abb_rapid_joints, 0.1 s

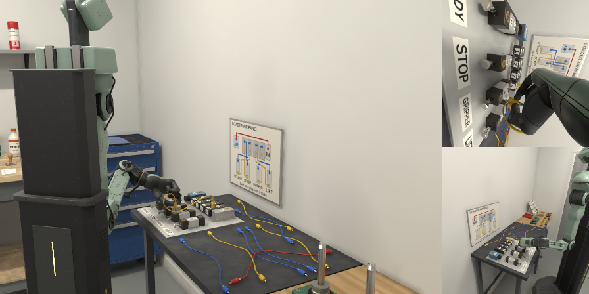R joints -10 -7 121 -64 -96 -2, 413 -163 75, -39 -75 -54, 89 -46 -1, 0, tips 22 43 129, 24 70 131, 8 54 75, -14 52 67. Torso joints 668. Base. Camera -1187 -768 651, 95 24 -19, 25 -97 0
MoveAbsJ [-10.1,-7.5,120.8,-64.4,-96.3,-2.3], vmax, fine, tool0;
g_MoveTo 0.0;
Set_thumb [22.1,42.9,128.7];
Set_index [24.4,69.9,131.0];
Set_middle [7.9,54.0,75.4];
Set_ring [-13.6,52.2,67.4];
Set_torso [668.4];
Set_base [0.0,0.0,0.0];

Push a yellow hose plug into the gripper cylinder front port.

MoveAbsJ [-10.5,-7.3,119.4,-65.2,-96.2,-1.9], vmax, fine, tool0;
Set_thumb [23.2,49.7,126.1];
Set_index [25.6,62.8,127.7];
Set_middle [7.9,53.8,76.0];
Set_ring [-13.6,52.3,67.4];
Set_base [0.1,0.0,0.0];
